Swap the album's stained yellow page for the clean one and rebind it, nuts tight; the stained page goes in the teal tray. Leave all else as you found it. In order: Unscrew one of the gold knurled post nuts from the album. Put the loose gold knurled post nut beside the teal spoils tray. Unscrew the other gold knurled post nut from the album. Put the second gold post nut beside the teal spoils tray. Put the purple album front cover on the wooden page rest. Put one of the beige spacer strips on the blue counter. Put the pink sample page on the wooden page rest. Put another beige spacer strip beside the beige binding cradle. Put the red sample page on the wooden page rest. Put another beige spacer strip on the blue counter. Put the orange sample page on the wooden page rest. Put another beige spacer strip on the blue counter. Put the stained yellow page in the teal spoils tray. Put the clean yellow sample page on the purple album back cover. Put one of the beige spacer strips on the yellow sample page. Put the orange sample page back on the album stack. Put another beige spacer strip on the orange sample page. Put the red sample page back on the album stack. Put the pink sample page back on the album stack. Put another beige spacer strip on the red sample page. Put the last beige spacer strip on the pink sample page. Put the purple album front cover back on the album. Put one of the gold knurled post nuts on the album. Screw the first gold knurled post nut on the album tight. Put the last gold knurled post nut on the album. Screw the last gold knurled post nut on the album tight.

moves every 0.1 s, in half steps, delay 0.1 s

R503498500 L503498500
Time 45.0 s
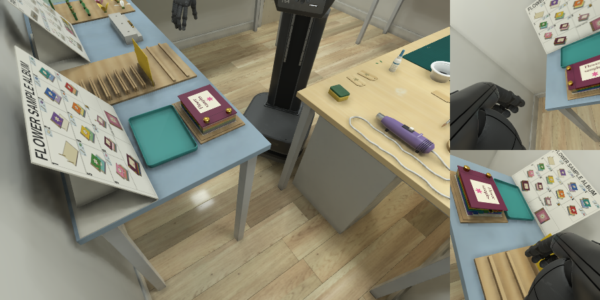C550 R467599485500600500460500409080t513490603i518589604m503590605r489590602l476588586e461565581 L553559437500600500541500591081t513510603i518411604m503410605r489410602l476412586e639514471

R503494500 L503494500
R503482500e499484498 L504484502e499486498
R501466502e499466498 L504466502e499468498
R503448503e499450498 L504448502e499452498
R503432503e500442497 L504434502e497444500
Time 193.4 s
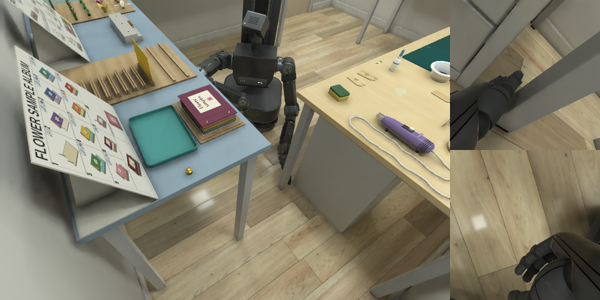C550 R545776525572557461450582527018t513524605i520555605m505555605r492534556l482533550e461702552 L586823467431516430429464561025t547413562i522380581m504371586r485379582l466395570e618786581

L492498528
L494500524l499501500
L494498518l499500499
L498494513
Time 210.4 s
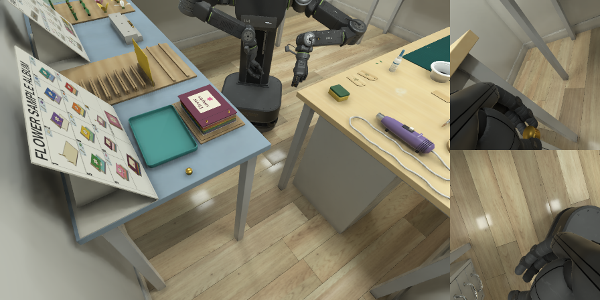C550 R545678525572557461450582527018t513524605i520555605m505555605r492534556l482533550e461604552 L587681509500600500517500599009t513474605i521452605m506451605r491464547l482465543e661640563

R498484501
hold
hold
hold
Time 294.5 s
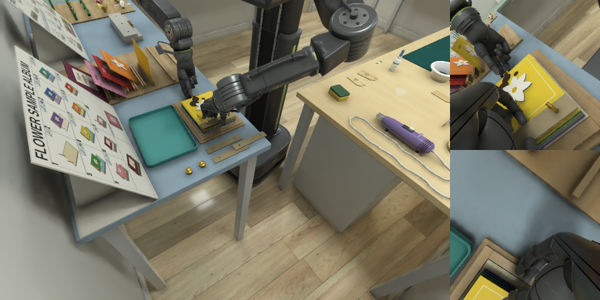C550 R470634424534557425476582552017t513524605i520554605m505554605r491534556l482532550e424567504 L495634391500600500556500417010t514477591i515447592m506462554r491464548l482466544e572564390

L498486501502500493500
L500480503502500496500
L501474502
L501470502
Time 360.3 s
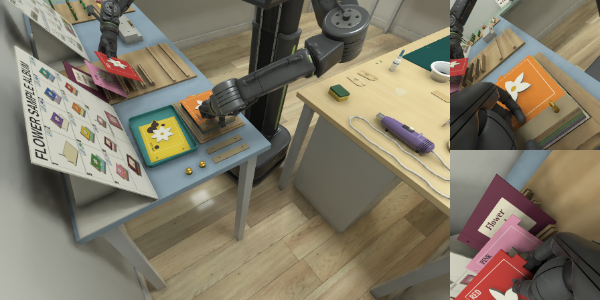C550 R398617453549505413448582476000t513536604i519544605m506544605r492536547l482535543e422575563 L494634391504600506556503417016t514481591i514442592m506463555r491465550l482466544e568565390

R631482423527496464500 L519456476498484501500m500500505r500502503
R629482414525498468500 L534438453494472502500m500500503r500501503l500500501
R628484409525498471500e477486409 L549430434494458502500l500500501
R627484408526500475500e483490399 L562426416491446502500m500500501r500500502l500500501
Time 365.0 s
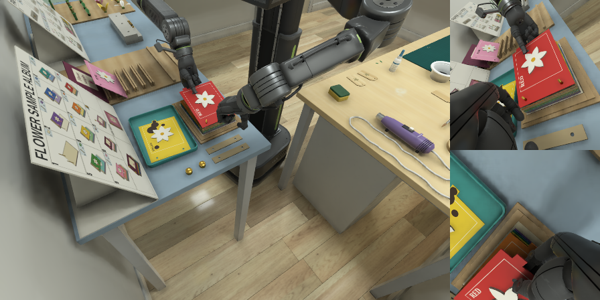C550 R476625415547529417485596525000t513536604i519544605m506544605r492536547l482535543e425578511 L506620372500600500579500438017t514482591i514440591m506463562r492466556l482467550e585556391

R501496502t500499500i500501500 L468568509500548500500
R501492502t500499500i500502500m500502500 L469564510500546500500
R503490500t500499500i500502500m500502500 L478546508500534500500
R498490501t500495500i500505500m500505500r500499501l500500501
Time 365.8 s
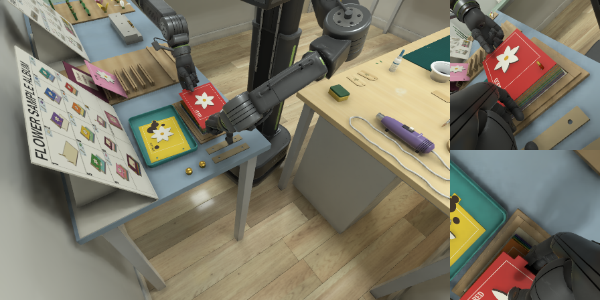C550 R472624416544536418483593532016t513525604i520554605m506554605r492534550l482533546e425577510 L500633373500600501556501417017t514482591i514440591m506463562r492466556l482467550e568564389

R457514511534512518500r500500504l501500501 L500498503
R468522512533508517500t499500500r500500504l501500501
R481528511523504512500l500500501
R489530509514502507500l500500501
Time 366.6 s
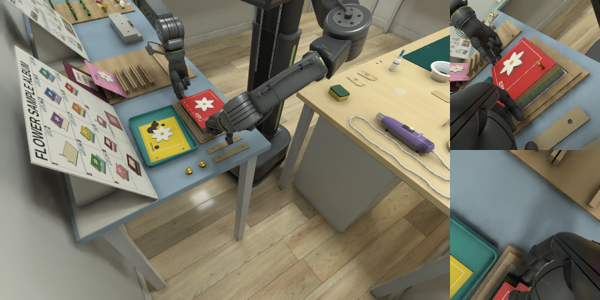C550 R464631419533557425476582552017t512524604i520554605m506555605r492534555l482533549e426573505 L500634373500600501556501417017t514482591i514440591m506463562r492466556l482467550e568564389

R432468519487498490500
R398474510477494483500l501500501
R370478514466492479500
R353476525456490477500
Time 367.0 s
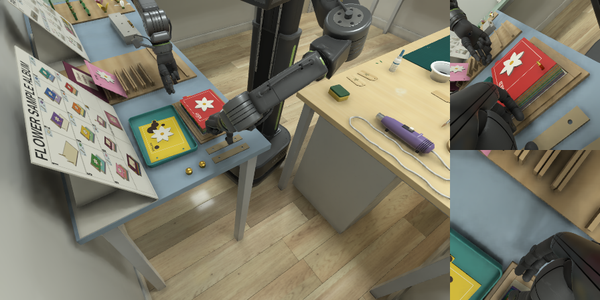C550 R450626421540547421482588544017t512525604i520554605m506555605r492534555l482533550e420571517 L500634373500600501556501417017t514482591i514440591m506463562r492466556l482467550e568564389

R353468549450490482500
R361460571446490489500
R375454594446490499500
R386452610447490506500
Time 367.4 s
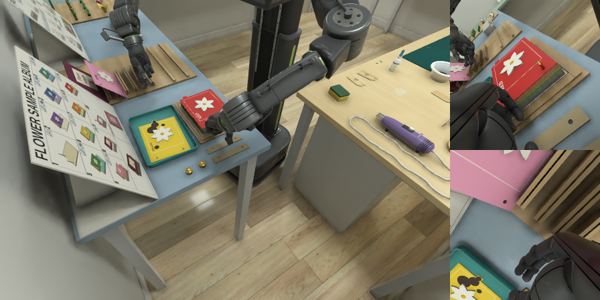C550 R430621428547524415488597521017t512525604i520554605m506555605r492534555l482533550e417573532 L499633373500600501556501417017t514482591i514440591m506463562r492466556l482467550e568564389

R395454621450492516500
R399460625453494525500
R397474622455496536500
R389492613458498546500
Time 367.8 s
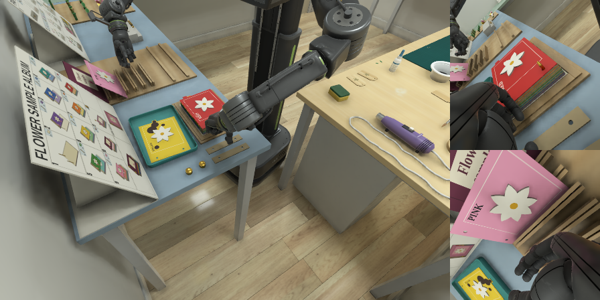C550 R413613447550505413480598493017t512525604i520554605m506555605r492534555l482533550e418573554 L499633373500600501556501417017t514482591i514440591m506463562r492466556l482467550e568564389

R379518590463500555500
R370542563468504561500
R368564531474508562500
R375574507480510559500
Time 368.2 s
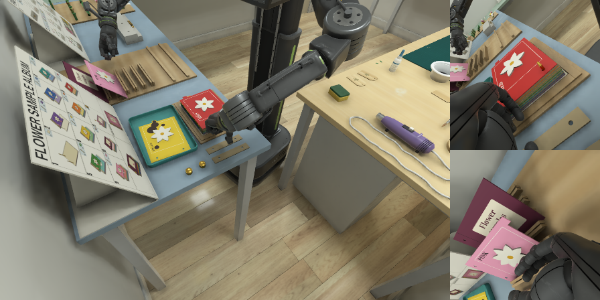C550 R393615460549501413452584474017t512525604i520554605m506555605r492534555l482533550e423575566 L499633373500600501556500417017t514482591i514440591m506463562r492466556l482467550e568564389

R412562496488510542500
hold
hold
hold
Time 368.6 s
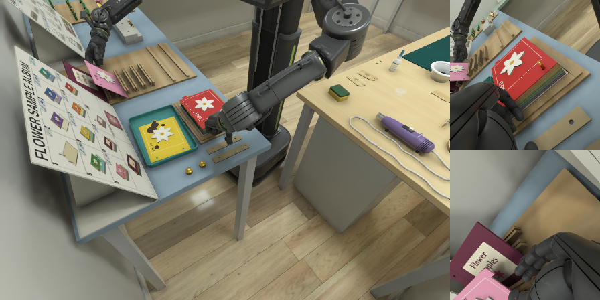C550 R378624460545505411434570471017t512525604i520554605m506555605r492534555l482533550e425585558 L499634373500600501556500417017t514482591i514440591m506463562r492466556l482467550e568564389

hold
hold
hold
hold
R504498499 L503500500
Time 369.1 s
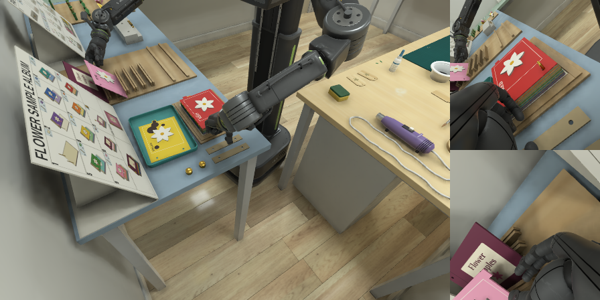C550 R378625460544505410434569472017t512525604i520554605m506555605r492534555l482533550e426585558 L499633373500600501556500417017t514482591i514440591m506463562r492466556l482467550e568564389

R504498499
hold
hold
hold
R513500484e495498488 L503518500498500501500
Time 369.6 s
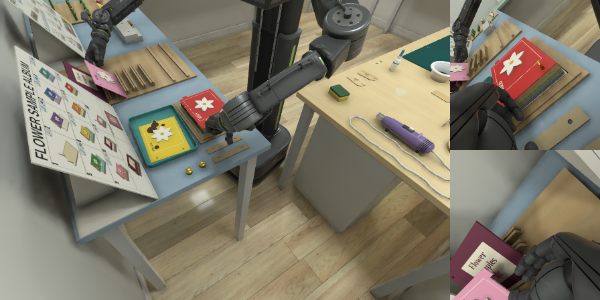C550 R378625459544505410434569472017t512525604i520554605m506555605r492534555l482533550e425585558 L500634373500600501556500417017t514482591i514440591m506463562r492466556l482467550e568564389

R521500469498498501500e496498483 L503536500
R529500457 L503548500
R532500454 L504548502t501497500i500503500
R530500456 L504534502t501495500i501505501
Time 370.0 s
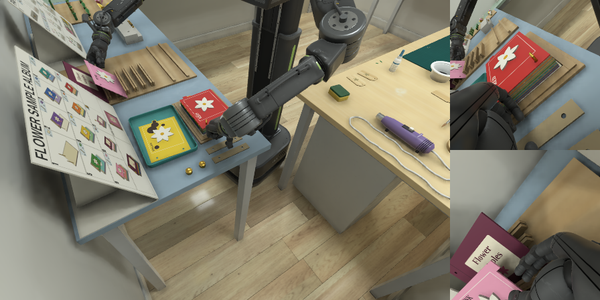C550 R381625455545505411434569471017t512525604i520554605m506555605r492534555l482533550e425585556 L500639373500600500556500417017t514482591i514440591m506463562r492466556l482467550e567566390

R529498460t500503500i500497500m499497500
R519498470t500505500i500495500m499495500 Lt500497500i500505500
Ri500495500m500495500 L501500502i500506500
R506502492t500505500i500495500m500495500 Lt500498500i500506500
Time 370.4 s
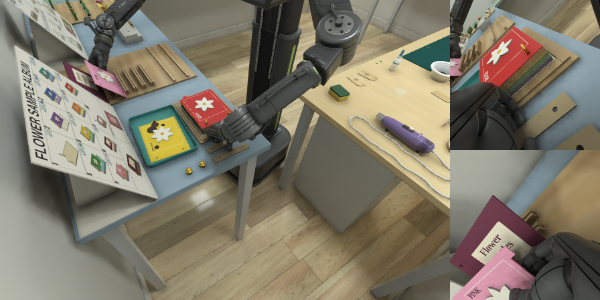C550 R385625449545505411433569471010t512528604i520551605m505551605r492534555l483533550e424585553 L500642373500600500556500417010t514477591i515446592m506463562r492466556l482467550e566568390

R503504495t500504500i500495500m500495500 Lt500500499i500502499
R502504496t500504500i500494500m500495500 Lt500497498i501503497m500500498r500500498l500500499
R500504497t500505500i500494500m500494500 Lm500500497l501500498
R500504497t500505500 Lt501495498i501505498r500500497
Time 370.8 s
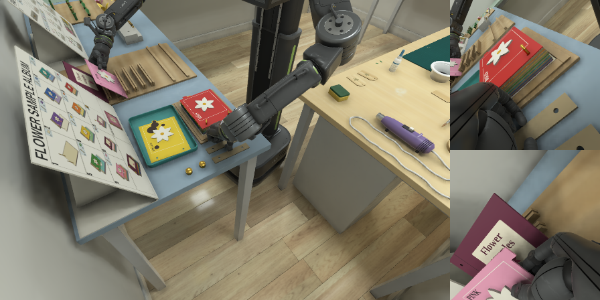C550 R385625448545506411433569471000t512532605i520545606m505546606r492534555l483532549e424585552 L500642373499600500556500417009t514477591i515447592m506463561r492466555l482467549e566568390

R499502498t502513495i498493497m499494496r500500499l499501500 Li501506498m500500497l501500498
R495490497t504526486i496488494m499488492r500500498l499501499 Lr500500498l500500498
R491476492t506536476i495484490m499484488r500500498l500500498 Lt500496498m500500497r500500498l500500498
R487460490t506535477m500485490r500500498l500500498
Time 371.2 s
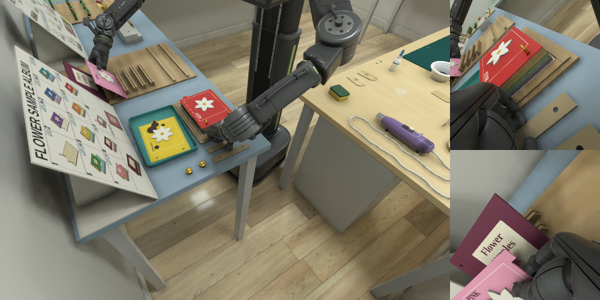C550 R385625447545506411434569471000t511534604i517542605m503543605r492534554l482533548e424585552 L500642373500600500556500417009t515477591i515447592m506463557r492466552l482467546e566568390

R488454492t505527484i499487492m501489493r500500498 L501498502m500500498r500500498l500499498
R492464497t504523488i497488494m500490494r500500498l501501498 L503488503
Rr500500498 L501472504
Ri498487494r500500498l500500498 L499452508m500499499r500499499
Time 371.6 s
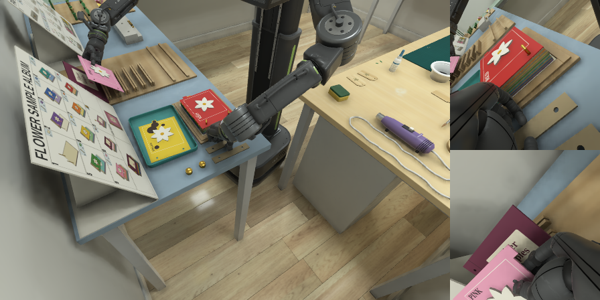C550 R383619446545505411434569471000t512535603i518544605m503543604r492534551l483533546e422583551 L500642373500600500556500417009t515477591i515447592m506463555r492466550l482466544e566568390

R501496502 L497438515
Rt503522489i499485493r500500498l500500498 L495428531
L493424548e529462494
L489434562r500499499
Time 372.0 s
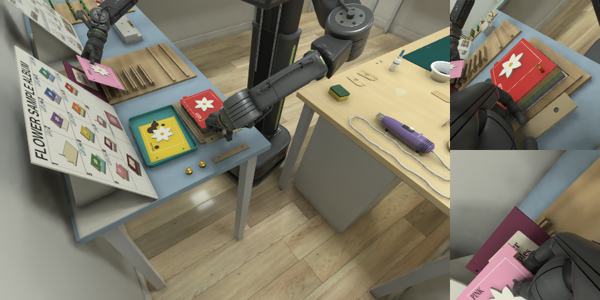C550 R383618446545505411434569471000t513535604i521543605m503543604r492534549l482533544e422582551 L499632376499600500556500417010t515477591i515447592m506462554r492465549l482466544e570564389

Rt502524488i495489495r499501499l500501500 L486452573
L481474574
L478492566
L484500546
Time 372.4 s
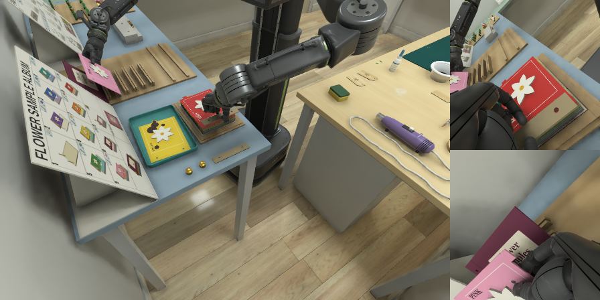C550 R383618446545505411434569471000t512534604i521542605m503543604r491534548l482534543e422582551 L496625387500600499556500417010t515477591i515447592m506462554r492465548l482466544e574560389

L491502526
Rr500501499l500501499
hold
hold
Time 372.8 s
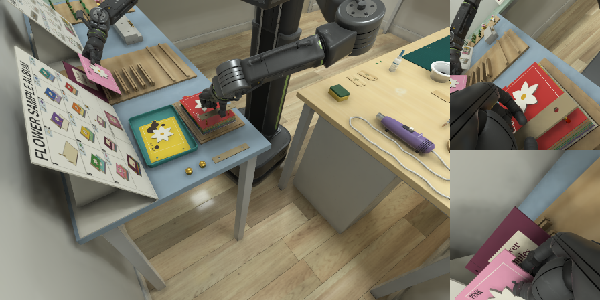C550 R383618446545505411434569471000t511534604i520542605m503543604r491535547l482535542e422582551 L495625391500600500556500417010t515477591i515447592m506462554r492464548l482466544e574560389

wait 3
R501498504
Rt504524488i496488494r500501500
hold
R501498502
hold
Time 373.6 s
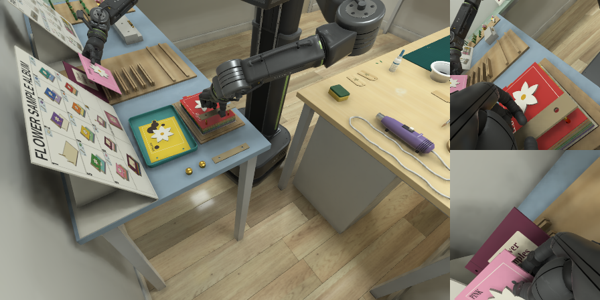C550 R383618446545505411434569471000t512534604i520542605m503543604r492536547l482535542e422582552 L494625391500600500556500417010t515477591i515447592m506462554r492464548l482466544e574560389

hold
L501504502
L500510500502502499500
L500516500503502497500
L500516500
L501516502502500496500
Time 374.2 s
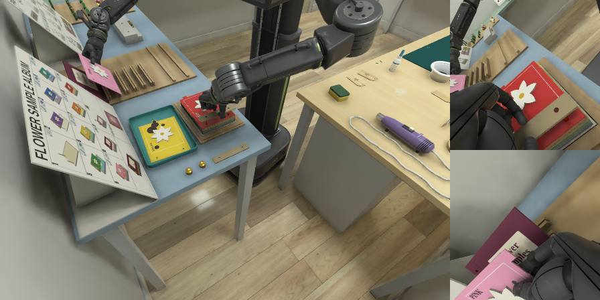C550 R383618446545505411434569471000t512534604i520542605m503543604r492536547l482535542e422582552 L494627391500600501555501417010t515477591i515447592m506462554r492464548l482466544e573561389

L501514502
L503512500
L503510500500500500500
hold
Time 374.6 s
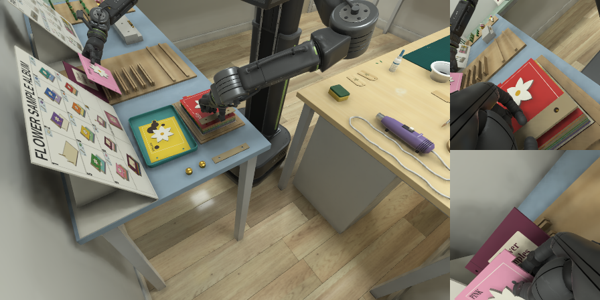C550 R383618446545505411434569471000t512534604i520542605m503543604r492536547l482535542e422582552 L494630391502600502555500417010t515477591i515447592m506462554r492464548l482466544e571562389

hold
hold
hold
L500502503497496505500
L500504503494494508500
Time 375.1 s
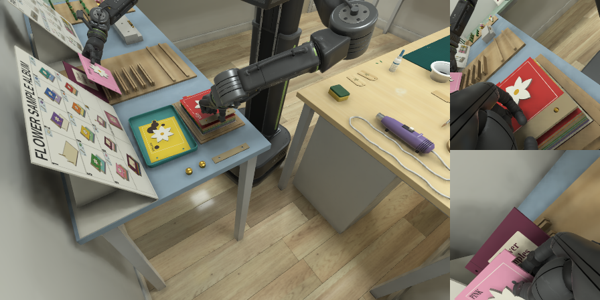C550 R382618446545505411434569471000t512534604i520542605m503543604r492536547l482535542e422582552 L494630391502600502555500417010t515477591i515447592m506462554r492464548l482466544e571562389

L500506503
L501504502497496505500
Ri496487493
hold
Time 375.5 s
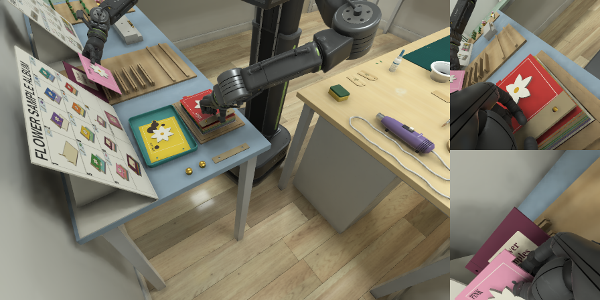C550 R383618446545505411434569471000t512534604i520542605m503543604r492536547l482535542e422582552 L494631391498600499558500418010t515477591i515447592m506462554r492464548l482466544e573563390

L503500500
hold
hold
L498500501
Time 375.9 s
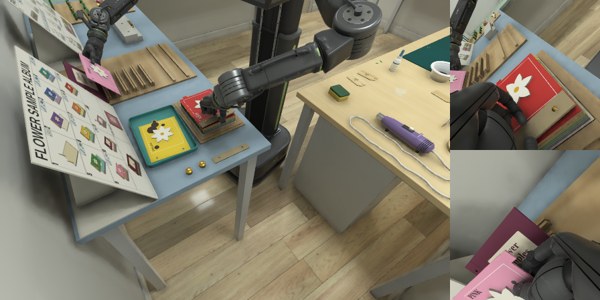C550 R382618446545505411434569471000t512534604i521541604m503544604r492536547l482535542e422582552 L494631391498600499558501418010t515477591i515447592m506462554r492464548l482466544e574563390

L500500503
L501500504
hold
Rt504525487i495487493 L501500502
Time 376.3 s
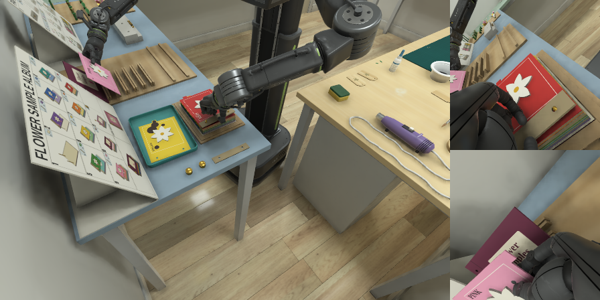C550 R383618446545505411434569471000t512534604i521541604m503544604r492536547l482535542e422582552 L494631391498600499558501418010t515477591i515447592m506462554r492464548l482466544e573563390

hold
L501502502
hold
hold
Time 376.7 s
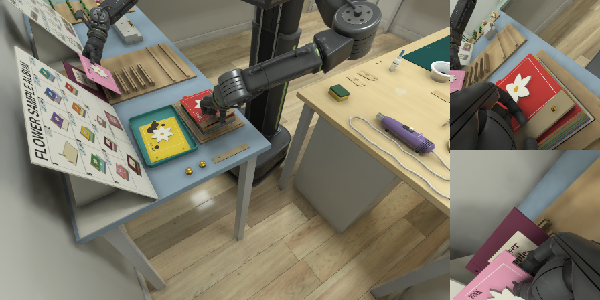C550 R383618446545505411434569471000t511534604i520542605m503544604r492536547l482535542e422582552 L494632391498600499558501418010t515477591i515447592m506462554r492464548l482466544e573563390

hold
hold
L504496502494502505500
L506494500491502511500
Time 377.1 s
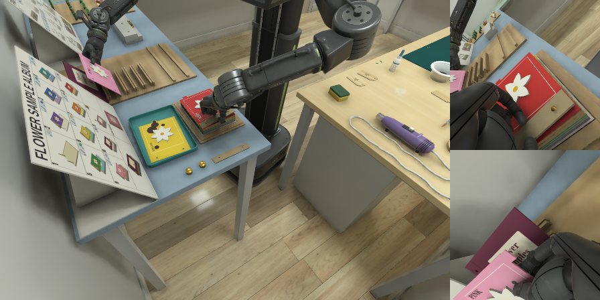C550 R383618446545505411434569471000t511534604i520542605m503544604r492536547l482535542e422582552 L494632391498600499558501418010t515477591i515447592m506462554r492464548l482466544e573563390

L505494503489502512500
L505496503492502509500e510490499
L504498502495502507500
L502500499497500505500
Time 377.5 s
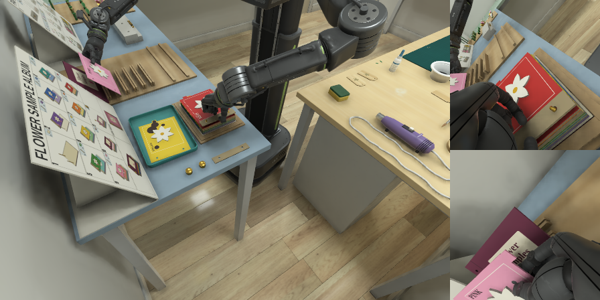C550 R383618446545505411434569471000t511534604i520542605m503544604r492536547l482535542e422582552 L495631391492599494557499418010t515477591i515447592m506462554r492464548l482466544e576562390

hold
L500500500498500504500
L501500502
L501500502498500501500
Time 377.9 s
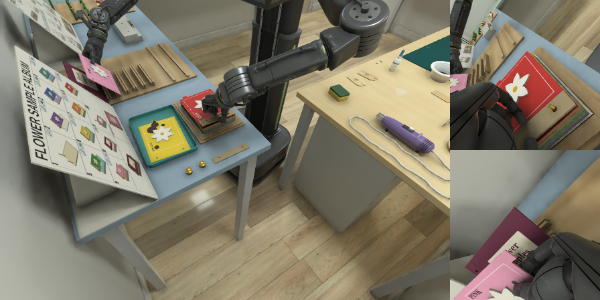C550 R383618446545505411434569471000t511534604i520542605m503544604r492536547l482535542e422582552 L494631390490599493557500418010t515477591i515447592m506462554r492464548l482466544e577561390

hold
hold
hold
L501500502502500499500
L501502502503500495500
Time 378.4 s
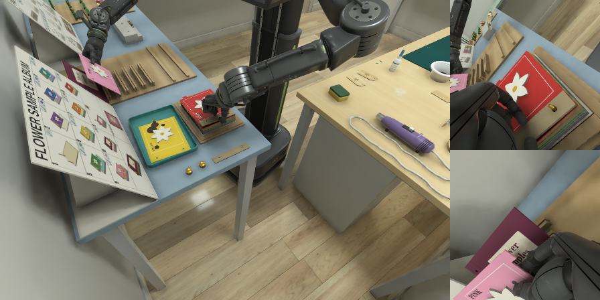C550 R383618446545505411434569471000t511534604i520542605m503544604r492536547l482535542e422582552 L494631390490599492557499418010t515477591i515447592m506462554r492464548l482466544e577561390

L501506502505500493500
R504496502 L501510502505500493500t500497499i500505498
R513492502503496497500 Lt500499499i500502499
R527484504507494496500 Lt500501500i500499500
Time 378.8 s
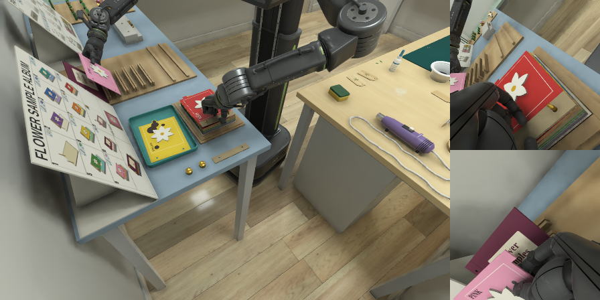C550 R383618446545505411434569471000t511534604i520542605m503544604r492536547l482535542e422582552 L495632390492600494557500418010t515477591i515447592m506462554r492464548l482466544e576562390

R551474501513488491500 Lt500502500i500498500
R577464498518484484500 Lt500503500i500497500
R604458483523484478500t504527485i496485492m501489494 Lt500504500i500495500m500500501r500500501l500500501
R622456464526486472500t505530483i495483491m501487493 L504496499t499504500i499494500m500501504r500500503l500501503
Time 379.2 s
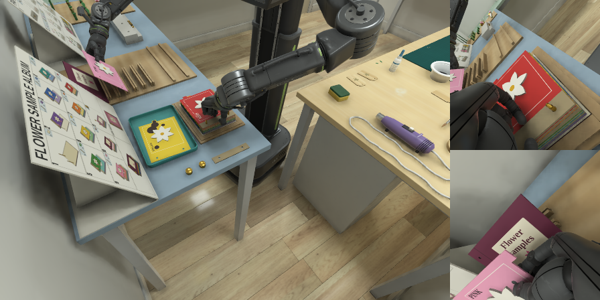C550 R391615446550509414440575472000t511534604i520542605m503544604r492536547l482535542e420575555 L495633391493600495557500418013t515479591i515444592m506462554r492464548l482466544e575562390

R632460445528490468500t506533480i495482490m500486492 L509478489500494500500t499502500m500501506
R633468428527496467500t506534479m500485491 L518458474502484499500m500501506r500500503l500500503
R634478417527502467500i496481489m499486492 L531442453505472496500i500500499l500500502
R635486411525508468500m498488493 L545434433506460495500
